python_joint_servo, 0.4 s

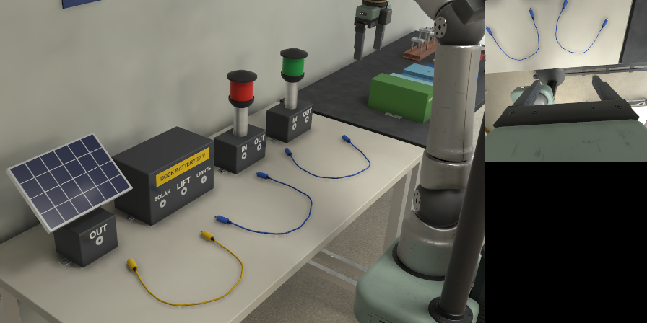R joints 51 4 14 83 -1 93 -36, 374 -257 399, 1 0 -100, -1 -100 0, 103. Torso joints 457. Camera -276 1196 900, 51 -71 -48, -80 -60 3
arm.servo_j([0.888, 0.068, 0.247, 1.447, -0.014, 1.623, -0.637])
arm.gripper.move(0.103)
torso.move(0.457)

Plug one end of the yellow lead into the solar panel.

arm.servo_j([0.808, -0.056, 0.298, 1.648, 0.032, 1.493, -0.464])
arm.gripper.move(0.091)
